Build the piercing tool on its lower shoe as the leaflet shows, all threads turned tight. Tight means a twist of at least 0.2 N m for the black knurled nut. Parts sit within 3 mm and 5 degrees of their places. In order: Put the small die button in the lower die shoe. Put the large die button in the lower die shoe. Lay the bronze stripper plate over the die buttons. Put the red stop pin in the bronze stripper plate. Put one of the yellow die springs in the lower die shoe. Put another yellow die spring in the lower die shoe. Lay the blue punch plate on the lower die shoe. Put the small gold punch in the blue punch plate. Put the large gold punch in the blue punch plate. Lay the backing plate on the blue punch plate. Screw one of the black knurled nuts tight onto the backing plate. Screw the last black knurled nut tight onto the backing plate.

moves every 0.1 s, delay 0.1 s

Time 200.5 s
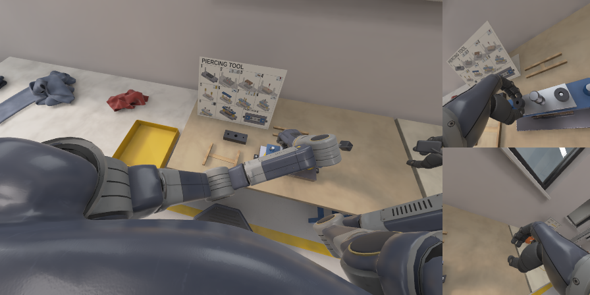C562 R635590294524594524565466568027t515526624i524568625m506568626r491540566l479539560e584621246 L568634323500600500505500400018t515472624i524439625m506439625r490458556l478458551e497610280 E514562

L499502499
hold
hold
L498500499
L498501499
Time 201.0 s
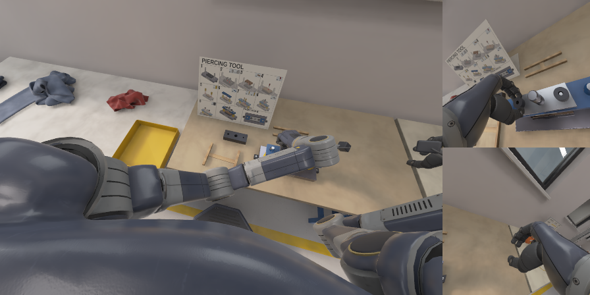C562 R635590294524594524565466568027t515526624i524568625m506568626r491540566l479539560e584621246 L568635324500600500505500400018t515472624i524439625m506439625r490458556l478458551e497610280 E514562

Lt501488497i499505499m499505499r500499500
L499500499
hold
hold
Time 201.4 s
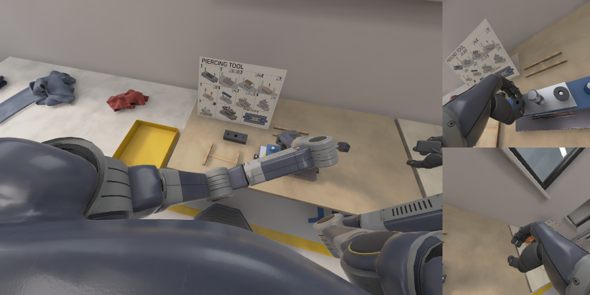C562 R635590294524594524565466568027t515526624i524568625m506568626r491540566l479539560e584621246 L568636323500600500505500400019t515472624i524438626m506439626r490457556l478458551e496610280 E514562

L499500499t500492498i500504499m500504498
Lt500497499i500502499m500501499
Lt500501500i500499500m500499500
Lt500502500i500498500m500498500
Lt500503500i500496500m500497500
Lt500503500m500497500
L498500498t500502500
L499501493t500499500i499497500m500496500r500502503l501502502
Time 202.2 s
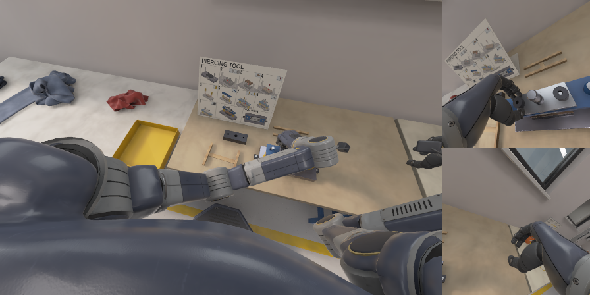C562 R635590295524594524565466568027t515526624i524568625m506568626r491540566l479539560e584621246 L568636323500600500505500400026t515476624i524434625m506435626r490457556l478458551e496610279 E514562

L502501488i499498500r500503504l501502505
L511501490r500502506
L518501496m501502499l500501504
L510500507m501506498r500500503
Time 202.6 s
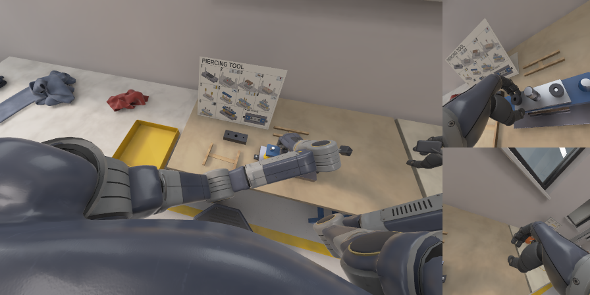C562 R636589294524594524565466568027t515526624i524568625m506568626r491540566l479539560e584621246 L571636321500600500505500400031t515475624i523431626m505426627r490460561l479460556e500608278 E514562

L493499517m501508498
L475499518r500500501l500500501
L467499509m500501500r500500502l500500502
L475500491m500499501
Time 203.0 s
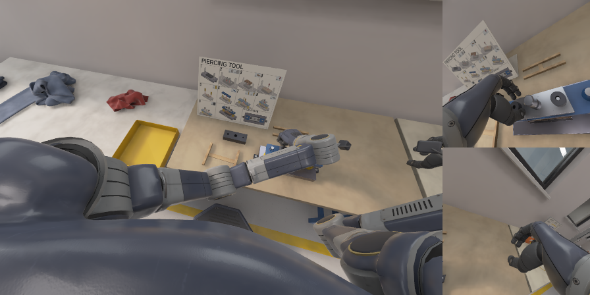C562 R635590295524594524565466568027t515526624i524568625m506568626r491540566l479539560e583621247 L567636326500600500504500400033t519481625i523432626m506433625r490460563l478461558e493612281 E514562

R497498500 L492500476500499500500t496491499l501500501
L510500479t499497500m500499500r500500501
L520500492
L527499497t500501500i501505499
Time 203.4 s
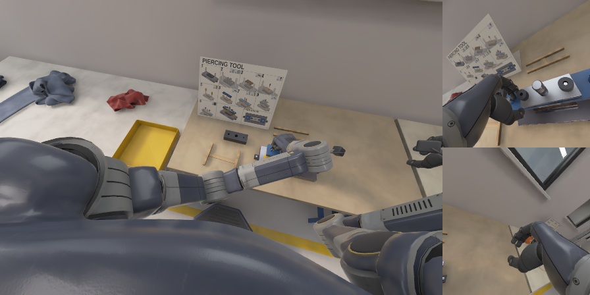C562 R636589295524594524565466568027t515526624i524568625m506568626r491540566l479539560e585621246 L566636320500600500506500400029t515474624i523426626m506432625r490460565l479461559e496611278 E514562

L525500500i501509499
L511499508i500506499
L492499517i500501500m500508498
L475499518i500499500m500503499
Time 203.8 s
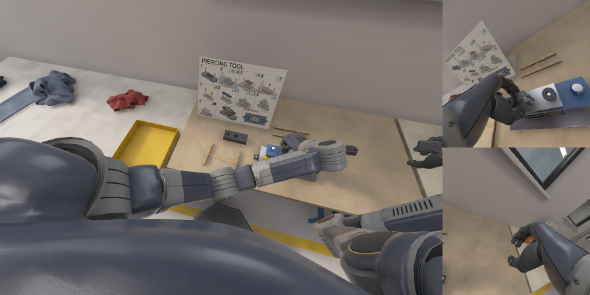C562 R635590294524594524565466568027t515526624i524568625m506568626r491540566l479539560e583621246 L572636323500600500506500400027t515474624i524434625m506431625r490460565l479461559e498608280 E514562

L467499509m500501500
L476500491t496495499m500499500
L493500476t496491499
L510499479t499497500m500499500
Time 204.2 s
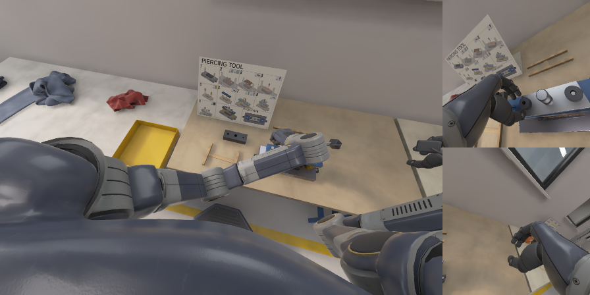C562 R635589295524594524565466568027t515526624i524568625m506568626r491540566l479539560e584621246 L563636323501600500505500400028t515475624i524432625m506433625r490460565l479461559e493613278 E514562

L519499491
L527500497t501501500
L526500500i500509499
L512499508i499506499m501505499
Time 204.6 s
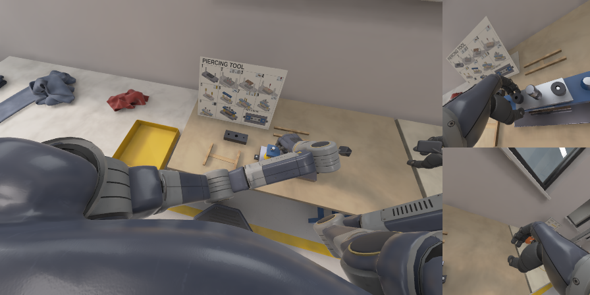C562 R636589294524594524565466568027t515526624i524568625m506568626r491540566l479539560e584621246 L571637321500600500506500400030t515474624i524431626m506426626r490460565l479461559e500608278 E514562

L492499517i500501500m500507499
L474499518i500499500
L467499509m500501500r500500501l500500501
L476500491m500499500
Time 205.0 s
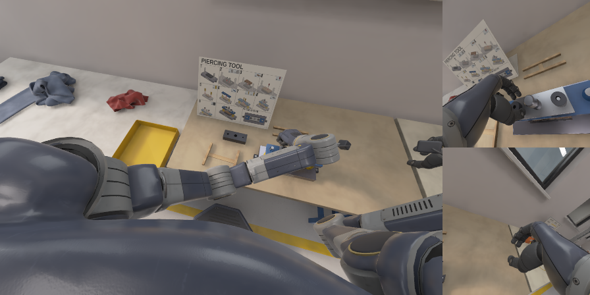C562 R635590295524594524565466568027t515526624i524568625m506568626r491540566l479539560e583621247 L567636326501600500505500400033t520481625i524433625m506433625r490460565l479461559e494612281 E514562

L493500476t495491499m500499500
L510500479t498497500
L519500491t500499500
L527499497
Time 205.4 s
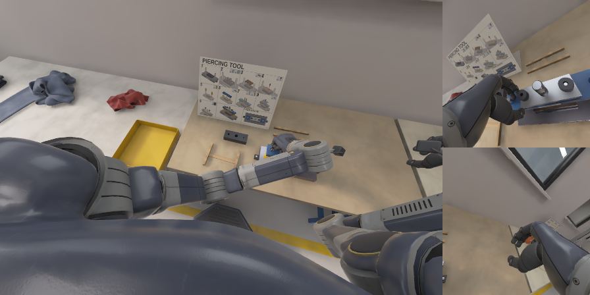C562 R636589294524594524565466568027t515526624i524568625m506568626r491540566l479539560e585621246 L566636320500600500506500400030t514474624i524426626m506432625r490460566l479461560e496611278 E514562

L526500500i500509499
L512499508i500506499m501505499
L493499517i500501500m501507498
L474499517i500499500
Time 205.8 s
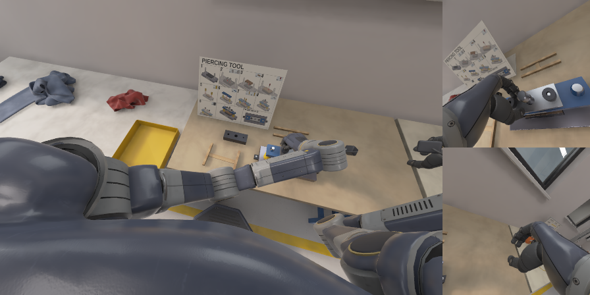C562 R635590294524594524565466568027t515526624i524568625m506568626r491540566l479539560e583621246 L572636323500600500506500400026t515474624i524434625m506431625r490460566l479461560e499608280 E514562

L467499509m500501500
L476500491t495496499m500499500
L493500476t495492498
L510500479t499497499m500499500
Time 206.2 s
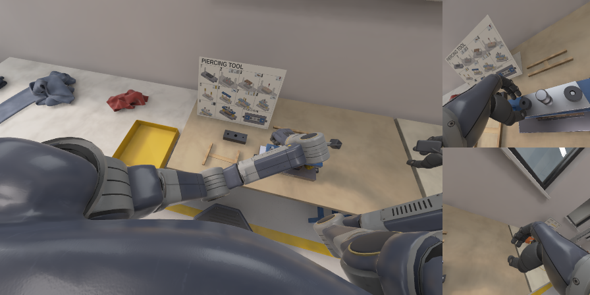C562 R635589295524594524565466568027t515526624i524568625m506568626r491540566l479539560e584621246 L563636323501600500505500400028t515475624i524432625m507433625r490460566l479461560e493613278 E514562

L519500492
L526499497t500501501
L525500500i500509499
L512499508i500507499m500505499
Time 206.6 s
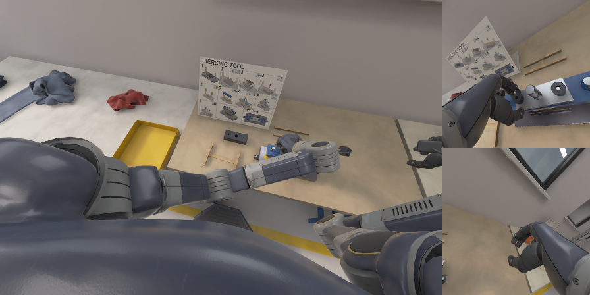C562 R636589294524594524565466568027t515526624i524568625m506568626r491540566l479539560e584621246 L571636321500600500506500400031t514474624i524431625m506426626r490460566l479461560e500608278 E514562

L493499517i500501500m500507499
L475499517
L467500511i500498500m500501500
L474500507m500499500
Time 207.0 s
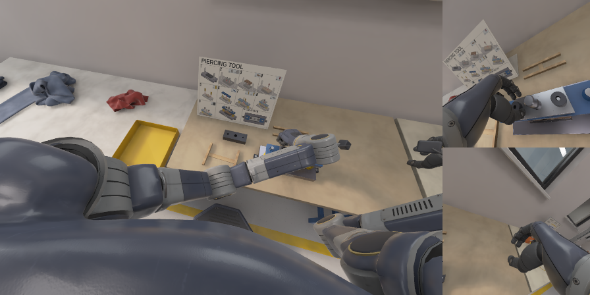C562 R635590295524594524565466568027t515526624i524568625m506568626r491540566l479539560e583621247 L567636326501600500505500400033t519481626i524433625m506433625r490460566l479461560e494612281 E514562

Lt496491498m500499500
Lt499496499
Lt500499500
Lt501501500
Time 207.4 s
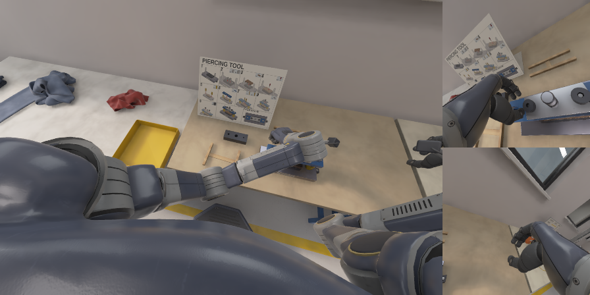C562 R635589295524594524565466568027t515526624i524568625m506568626r491540566l479539560e584621246 L563636328500600500505500400026t514473624i524432625m506432625r490460566l479461560e493613280 E514562

hold
hold
L498500499
L499500499
